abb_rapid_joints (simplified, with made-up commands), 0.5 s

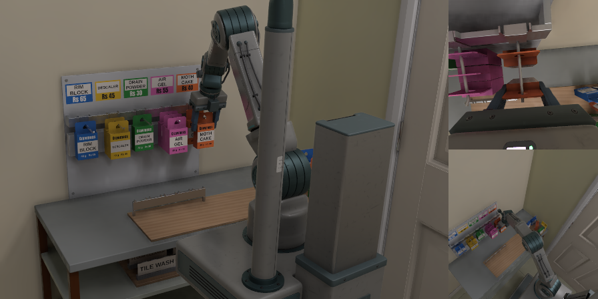R joints 2 33 -21 92 21 44 -27, 636 -161 233, 25 -2 -97, -9 -100 0, 62. Torso joints 533. Base. Camera -882 835 818, 76 -54 -34, -57 -82 3
MoveAbsJ [2.1,32.5,-20.8,92.1,21.1,44.3,-26.9], v10, fine, tool0;
g_MoveTo 61.9;
Set_torso [532.7];
Set_base [0.0,0.0,0.0];

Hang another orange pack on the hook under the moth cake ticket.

MoveAbsJ [2.9,37.9,-20.2,83.5,21.5,47.4,-25.3], v80, fine, tool0;
g_MoveTo 60.2;
